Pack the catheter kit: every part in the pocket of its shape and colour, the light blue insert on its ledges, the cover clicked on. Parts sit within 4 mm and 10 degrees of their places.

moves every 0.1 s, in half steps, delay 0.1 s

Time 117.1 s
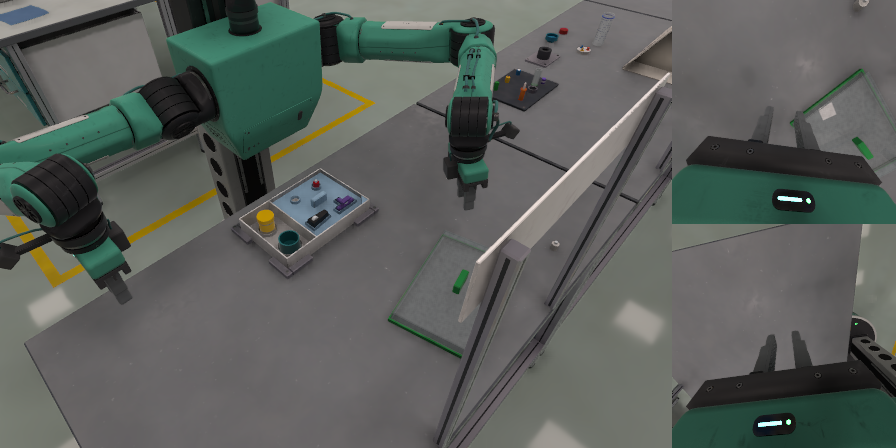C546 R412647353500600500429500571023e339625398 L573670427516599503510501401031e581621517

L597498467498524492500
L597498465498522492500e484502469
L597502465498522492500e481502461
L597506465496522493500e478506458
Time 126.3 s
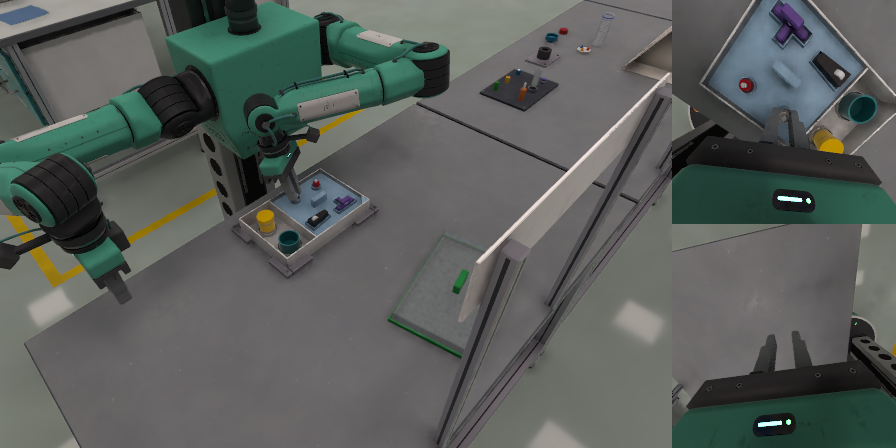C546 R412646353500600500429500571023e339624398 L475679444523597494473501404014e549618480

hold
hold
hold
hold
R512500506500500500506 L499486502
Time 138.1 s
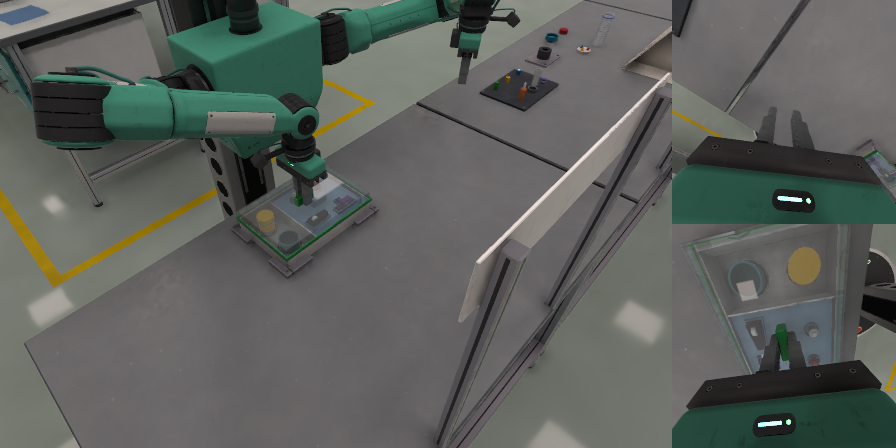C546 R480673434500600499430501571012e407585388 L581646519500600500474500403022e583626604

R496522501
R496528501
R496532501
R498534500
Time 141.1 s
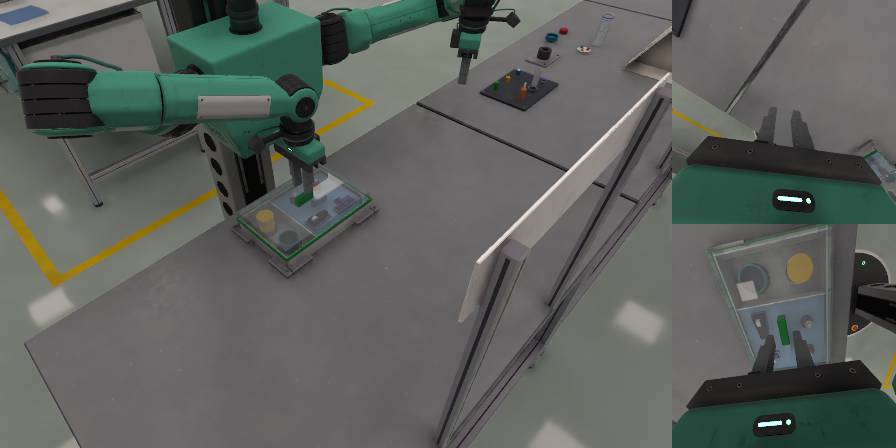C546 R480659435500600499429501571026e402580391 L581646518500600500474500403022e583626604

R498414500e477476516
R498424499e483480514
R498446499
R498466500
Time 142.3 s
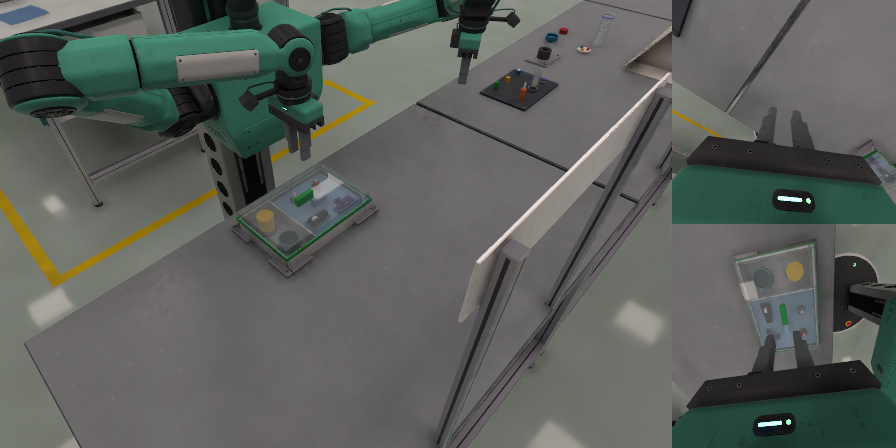C546 R480641435500600499429500571026e398575395 L581646518500600500474500403022e583626604

hold
hold
hold
hold
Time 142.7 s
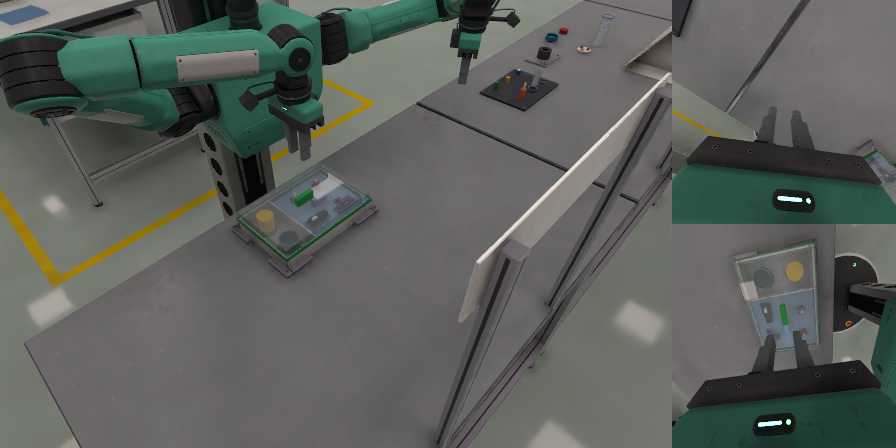C546 R480641435500600499429500571026e398575395 L581646518500600500474500403022e583626604

done
